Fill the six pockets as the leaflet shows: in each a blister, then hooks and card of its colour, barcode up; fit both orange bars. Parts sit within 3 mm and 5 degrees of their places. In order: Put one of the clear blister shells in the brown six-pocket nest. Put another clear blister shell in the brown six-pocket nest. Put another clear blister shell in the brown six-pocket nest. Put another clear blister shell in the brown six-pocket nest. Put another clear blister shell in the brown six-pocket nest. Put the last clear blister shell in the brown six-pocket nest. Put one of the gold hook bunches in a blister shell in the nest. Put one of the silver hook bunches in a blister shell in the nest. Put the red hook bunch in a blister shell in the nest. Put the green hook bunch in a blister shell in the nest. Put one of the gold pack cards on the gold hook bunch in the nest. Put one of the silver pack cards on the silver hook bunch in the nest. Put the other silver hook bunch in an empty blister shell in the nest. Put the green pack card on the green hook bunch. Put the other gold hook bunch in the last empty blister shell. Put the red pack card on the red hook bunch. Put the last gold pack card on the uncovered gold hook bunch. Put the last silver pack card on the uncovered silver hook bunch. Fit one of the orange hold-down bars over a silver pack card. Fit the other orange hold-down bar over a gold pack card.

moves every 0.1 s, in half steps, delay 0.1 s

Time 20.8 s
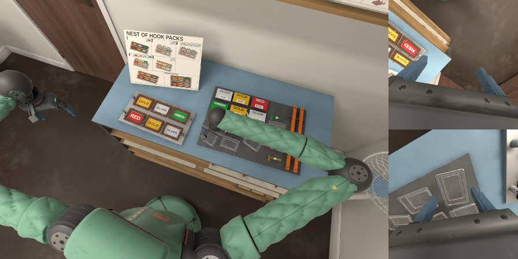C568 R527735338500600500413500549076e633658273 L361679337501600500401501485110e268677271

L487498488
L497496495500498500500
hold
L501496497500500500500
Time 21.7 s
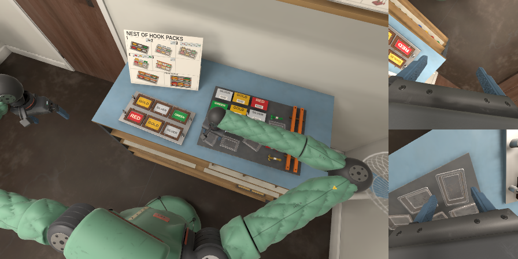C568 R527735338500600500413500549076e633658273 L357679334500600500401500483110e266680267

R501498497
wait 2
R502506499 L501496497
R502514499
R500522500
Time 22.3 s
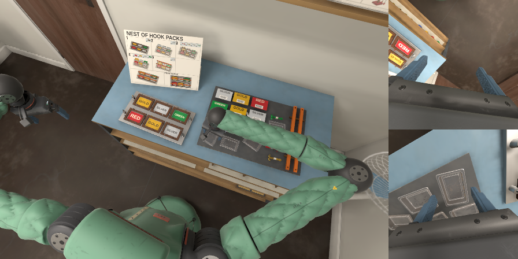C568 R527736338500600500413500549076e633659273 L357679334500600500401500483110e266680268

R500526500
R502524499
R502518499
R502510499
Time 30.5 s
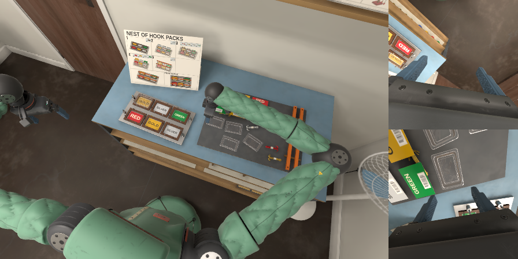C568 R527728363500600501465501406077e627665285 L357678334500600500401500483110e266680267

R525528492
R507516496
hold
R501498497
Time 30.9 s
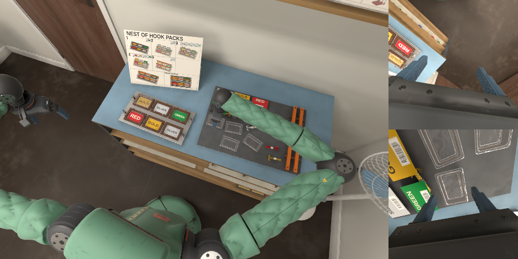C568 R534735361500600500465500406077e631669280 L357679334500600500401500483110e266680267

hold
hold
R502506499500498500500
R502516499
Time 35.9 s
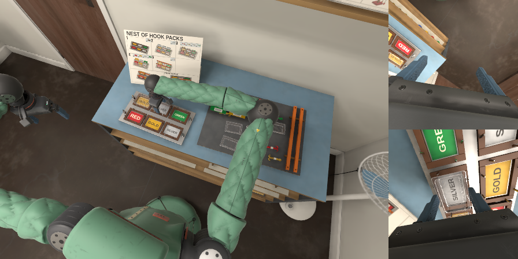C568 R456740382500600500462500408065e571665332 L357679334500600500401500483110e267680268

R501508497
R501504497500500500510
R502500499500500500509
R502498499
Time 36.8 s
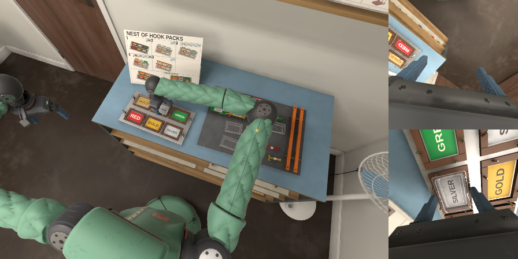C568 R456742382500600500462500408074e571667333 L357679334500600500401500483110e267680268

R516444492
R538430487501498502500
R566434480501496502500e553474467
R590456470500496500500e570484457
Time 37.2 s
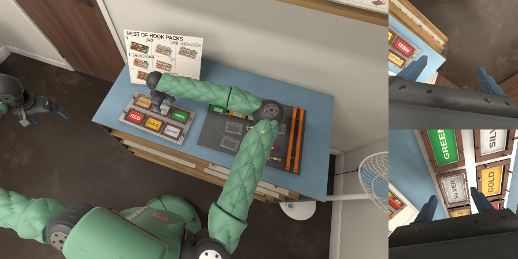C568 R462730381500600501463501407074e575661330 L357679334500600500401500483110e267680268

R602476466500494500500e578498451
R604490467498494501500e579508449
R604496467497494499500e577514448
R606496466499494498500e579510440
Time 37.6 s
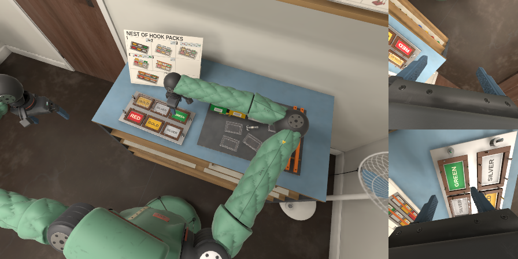C568 R483726374499600500467500406074e593659318 L357678334500600500401500483110e267680268

R602498466e576510437
R604498465500496500500e572514434
R604496465500494500500e570514431
R605498464500494500500
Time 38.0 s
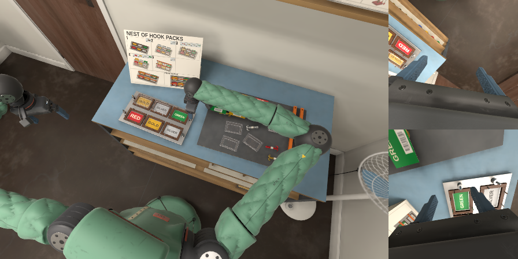C568 R505726368500600500470500405074e611661304 L357678334500600500401500483110e266680268

R606498466500494500500
R604498467499494498500e559518425
R604498465499494498500e553514424
R604498465e553518419
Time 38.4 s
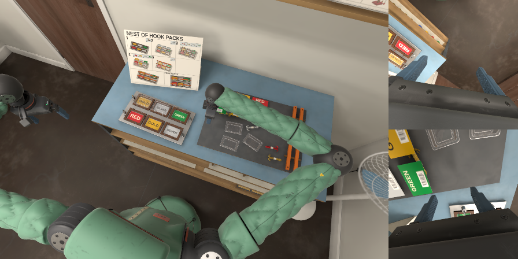C568 R530726360500600501475500403074e629665281 L357678334500600500401500483110e266680268

R606504466500496500500e549526419
R604510467500494500500e544526419
R594524468e535524428
R579532474499496498500
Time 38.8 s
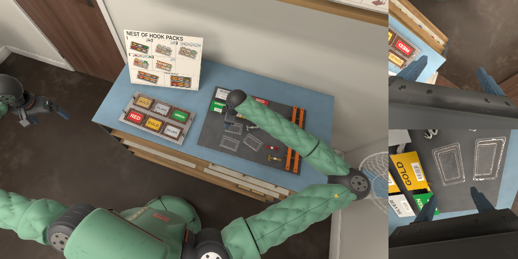C568 R552729354499600501478500402074e640670263 L357678334500600500401500483110e266680267

R552534483
R524530490
R507518496500500500500
hold
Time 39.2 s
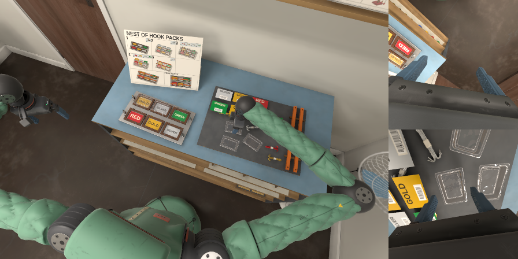C568 R559735351500600500480500402074e643673257 L357678334500600500401500483110e266680267

hold
hold
R502506499500502500500
R502516499
R502522499500502500500
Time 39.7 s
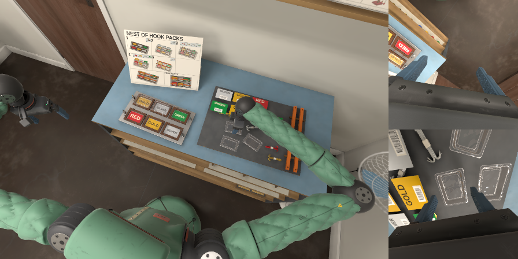C568 R559736352500600500479500402074e643674257 L357678334500600500401500483110e266680268

R502524499
R501522497500502500500
R501518497
R501512497
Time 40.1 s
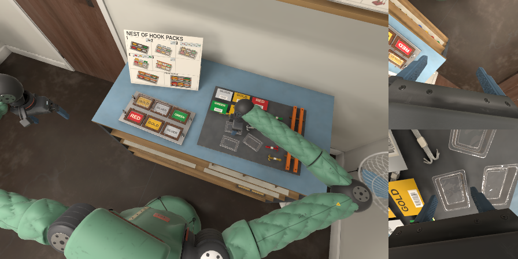C568 R559742352500600500478500403074e643676258 L357678334500600500401500483110e266680267

R502506499
hold
hold
R501498497500500500488
hold
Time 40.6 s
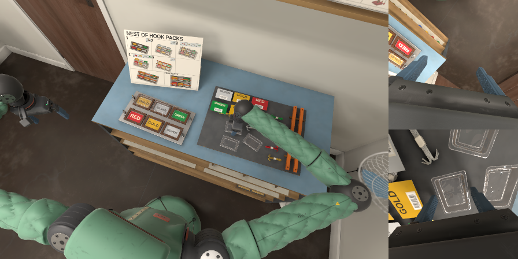C568 R559743352500600500478500403074e643677258 L357678334500600500401500483110e266680267

hold
hold
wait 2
R501482497
R497464499e496484506
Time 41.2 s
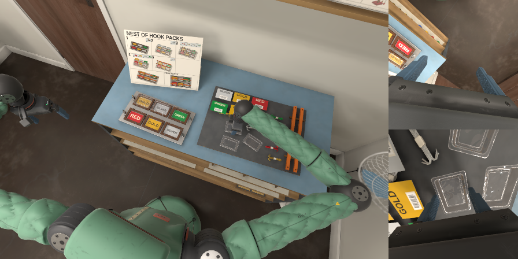C568 R559743352500600500478500403065e643676258 L357678334500600500401500483110e266680267

R484438504e489470519
R464424509502502499500
R432432516502504499500
R408456522500506500500
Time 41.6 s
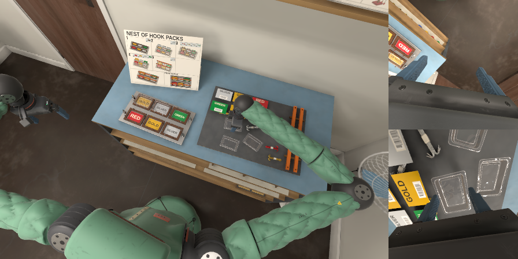C568 R555732353500600500477500403065e641671260 L357678334500600500401500483110e266680267

R395476527500508500500e451472594
R395490527500508500500e445474595
R390494527500508500500e440478598
R390498527501508502500e436486595
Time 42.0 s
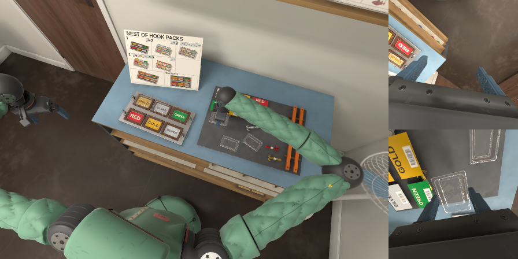C568 R531726359501600500471500404065e628664283 L357679334500600500401500483110e266680268

R390498527501506502500e428490597
R395498527500506500500e427490591
R391498528501508502500e420490590
R391502528501508502500e416496587
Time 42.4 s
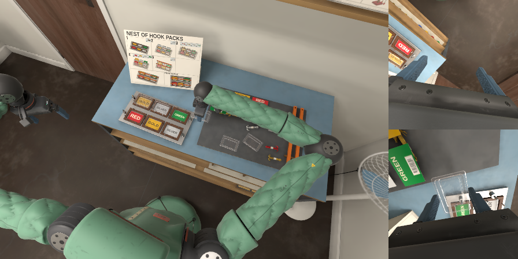C568 R510726364501600500467500406065e617661297 L357678334500600500401500483110e266680268

R398508525501506502500e418496577
R406512523501504502500
R436516515
R468518507
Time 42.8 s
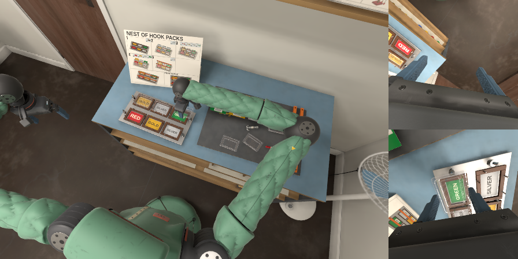C568 R486728371500600500462500407065e598660315 L357679334500600500401500483110e267680268

R489512501
R497502499
R499496498502502499500
hold
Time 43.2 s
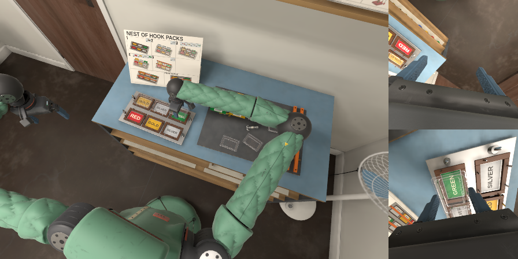C568 R483731371500600500462500407065e596661317 L357678334500600500401500483110e267680268

R501498497500500500500
hold
R504506498
R501514497
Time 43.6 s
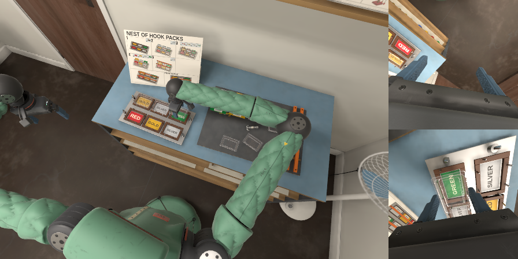C568 R483731371500600500462501408065e596661317 L357679334500600500401500483110e266680268

R501524497
R499530498
R501530497
R501528497
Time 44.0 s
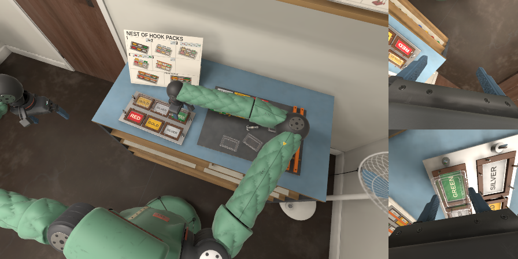C568 R483736371500600500462500408065e596664318 L357679334500600500401500483110e266680268

R503520496e495512507
R501514497498500501500e495508507
R502508499
R502504499500500500509
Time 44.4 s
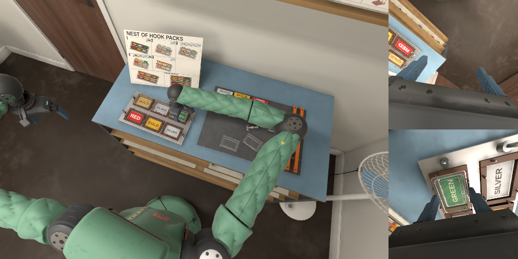C568 R483741371500600500462500408065e596666318 L357678334500600500401500483110e266680268

hold
hold
hold
R501498497
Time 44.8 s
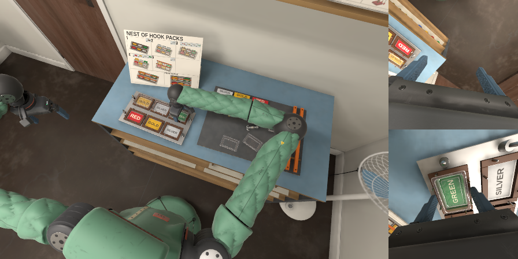C568 R483742371500600500462500408074e596667318 L357679334500600500401500483110e266680268

hold
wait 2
R501484497
R503466496
R515442490
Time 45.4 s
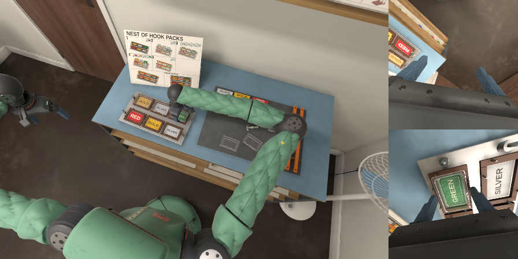C568 R483740371500600500462500408074e596666318 L357679334500600500401500483110e266680268

R530430480e523472475
R554440466e542476459
R575454453e560486442
R586476445e571498432
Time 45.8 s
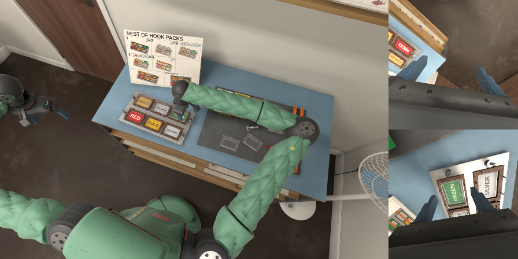C568 R491728366500600500462500408074e602660312 L357679334500600500401500483110e267680268

R592486442e573508427
R589496441500498500500e568516427
R589498441e568516421
R592498442e565514416
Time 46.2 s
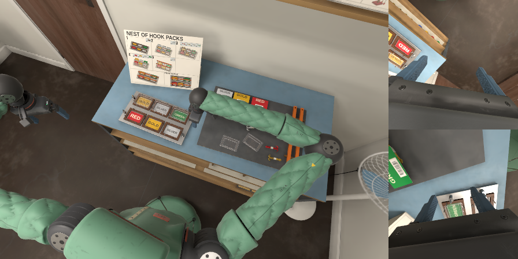C568 R513726353500600501463501407074e623662290 L357678334500600500401500483110e266680268

R590498443e563516412
R590498443
R590500443
R592504442
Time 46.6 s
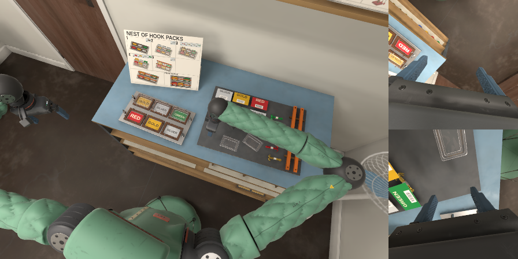C568 R532726341500600501463500407074e636666270 L357678334500600500401500483110e266680267

R590510443e546528400
R579524449e536530412
R569534454e530532422
R544536471500498500500e517526453
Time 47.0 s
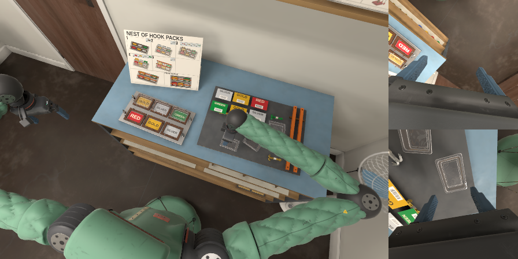C568 R548730332500600500463500407074e644671253 L357678334500600500401500483110e266680267

R520528487
R507516496
hold
hold
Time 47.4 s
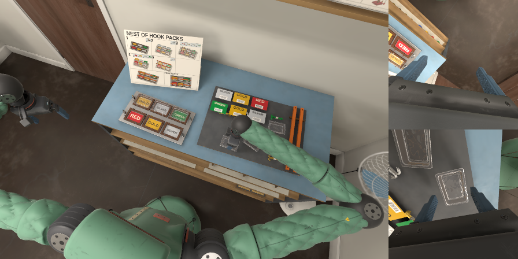C568 R552735329500600501463500407074e647675245 L357679334500600500401500483110e266680267

hold
R501506497
R501516497
R501524497500502500500
R500524500
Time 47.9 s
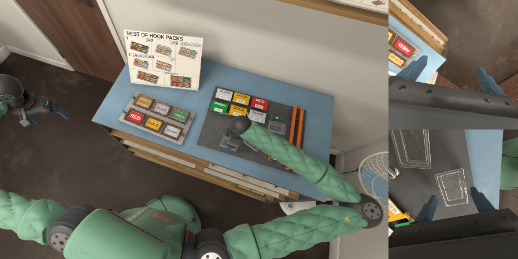C568 R552738329500600500463500407074e647676246 L357678334500600500401500483110e266680267

R500522500499500498500
R501518497
R501512497
R501506497
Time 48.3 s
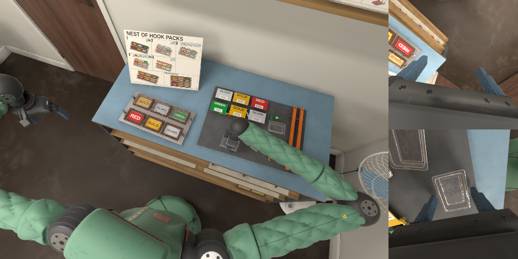C568 R552743329501600500463500407074e646677247 L357679334500600500401500483110e266680267

hold
hold
R502498499500500500488
hold
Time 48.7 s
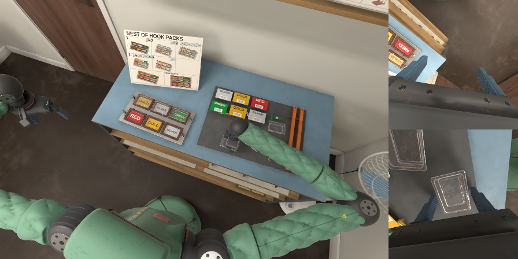C568 R552743329501600500463500407074e646678247 L357678334500600500401500483110e266680267

hold
hold
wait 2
R501482497
R499464498
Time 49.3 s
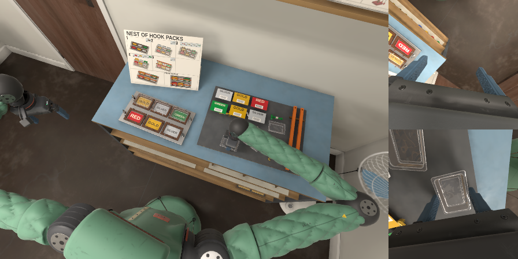C568 R552742329501600500463500407065e646677247 L357678334500600500401500483110e266680267

R484440504e492474520
R464424509e486464539
R436432519e472458573
R412454526e460462599
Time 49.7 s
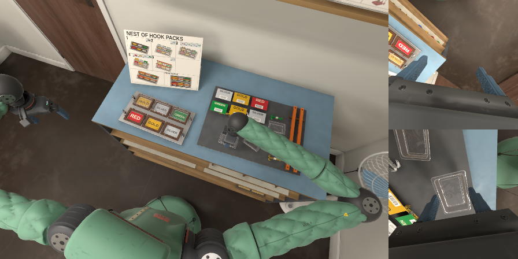C568 R547730331501600500463500407065e645673250 L357678334500600500401500483110e266680267

R396474533501500502500e450464613
R391490533e441472618
R393496532e435476616
R395498531e429480612
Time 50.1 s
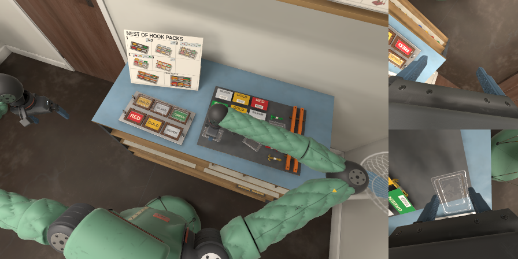C568 R524726338501600500463500407065e635665272 L357679334500600500401500483110e266680268

R394498529e425480608
R395498531e422484602
R393496532501502502500e416484599
R391496533
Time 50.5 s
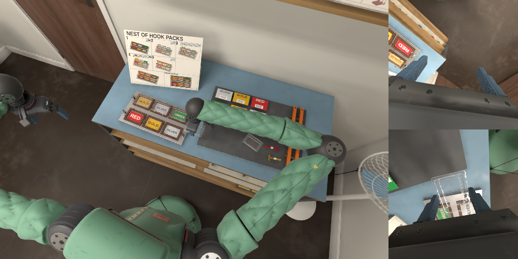C568 R501726345500600500462500407065e619660294 L357679334500600500401500483110e266680268

R395496531
R395498531e406492584
R395498531
R393498532
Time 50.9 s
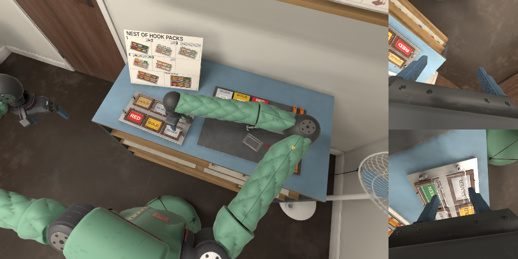C568 R475726353500600500462500408065e595656316 L357679334500600500401500483110e266680268

R395498531e400500569
R396498533e399500562
R395496531e395502558
R393498532e393506554
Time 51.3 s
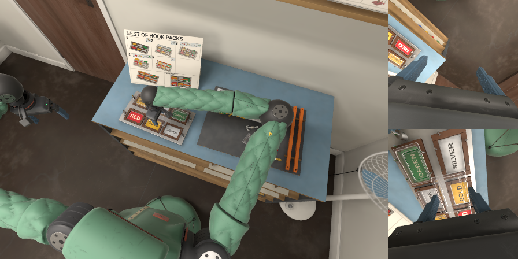C568 R455726359500600500462500408065e579655326 L357679334500600500401500483110e267680268

R396498533e392508548
R397500532e394512543
R400506528e392516539
R411512527e404518533
